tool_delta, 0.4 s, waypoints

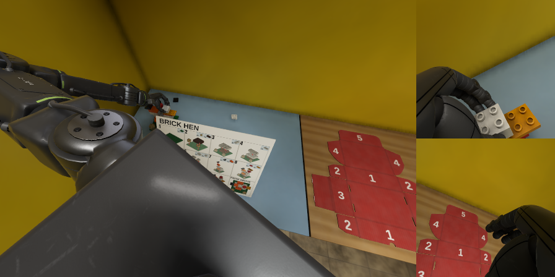R 519 230 31, 0 100 0, 65 0 76, 81, tips 13 -10 103, 18 89 104, 3 90 105, -11 90 102, -24 88 86. L -213 560 481, 33 94 -7, -23 1 -97, 27, tips 13 -19 104, 20 -58 105, 5 -59 105, -8 -36 47, -18 -35 43. Base. Head 40 61. Camera 1520, 0 88 48, 100 0 0

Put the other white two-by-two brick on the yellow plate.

R500500500500500500500 L498500506500501499485t501488498i499506499m500505499r500501500l500501501 B500500500 E500500
